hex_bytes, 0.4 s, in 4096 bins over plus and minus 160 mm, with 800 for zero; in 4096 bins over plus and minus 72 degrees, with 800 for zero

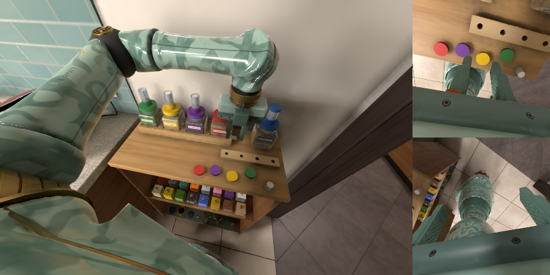R 403 138 -38, 1 100 0, 55 -1 -83, 110. L 86 302 282, -1 100 0, 98 1 -19, 29. Base. Head 27 48. Camera 462, 0 74 67, 100 0 0

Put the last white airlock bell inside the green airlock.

800800800800800800000622B8CA3A800800800BB6800800800800800
